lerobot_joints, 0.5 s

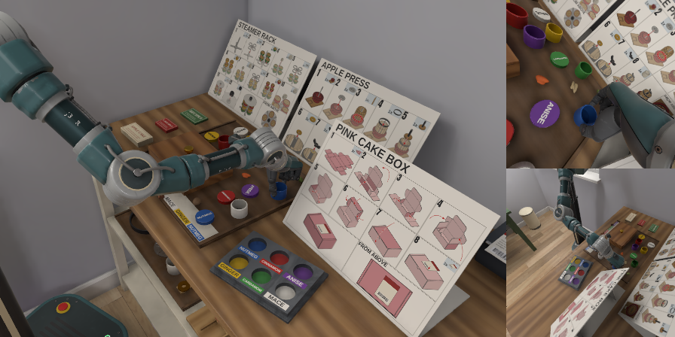R joints 5 48 9 67 62 -52 -29, 491 -545 40, 0 -1 -100, 100 0 0, 24, tips 15 19 124, 15 73 126, 6 44 63, -10 42 57, -22 41 51. Torso joints 801. Base. Camera -353 -976 812, 68 42 -60, 53 -85 1
{"j1.pos": 4.6, "j2.pos": 47.7, "j3.pos": 9.2, "j4.pos": 67.3, "j5.pos": 62.4, "j6.pos": -51.9, "j7.pos": -29.5, "grip.pos": 25, "thumb_x.pos": 15.1, "thumb_y.pos": 19.4, "thumb_z.pos": 124.4, "index_x.pos": 14.7, "index_y.pos": 72.6, "index_z.pos": 125.7, "middle_x.pos": 6.4, "middle_y.pos": 44.4, "middle_z.pos": 63.1, "ring_x.pos": -10.2, "ring_y.pos": 41.5, "ring_z.pos": 56.7, "little_x.pos": -21.7, "little_y.pos": 41.5, "little_z.pos": 51.2, "t1.pos": 801.3, "forward.pos": 0.0, "left.pos": 0.0, "turn_left.pos": 0.0}

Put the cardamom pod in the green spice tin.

{"j1.pos": 4.7, "j2.pos": 47.7, "j3.pos": 9.2, "j4.pos": 67.2, "j5.pos": 62.4, "j6.pos": -51.9, "j7.pos": -29.5, "grip.pos": 29, "thumb_x.pos": 15.0, "thumb_y.pos": 16.1, "thumb_z.pos": 124.6, "index_x.pos": 14.4, "index_y.pos": 75.6, "index_z.pos": 125.9, "middle_x.pos": 6.4, "middle_y.pos": 44.4, "middle_z.pos": 62.9, "ring_x.pos": -10.2, "ring_y.pos": 40.8, "ring_z.pos": 56.4, "little_x.pos": -21.7, "little_y.pos": 41.5, "little_z.pos": 52.0, "t1.pos": 801.3, "forward.pos": -0.2, "left.pos": -0.2, "turn_left.pos": 0.0}
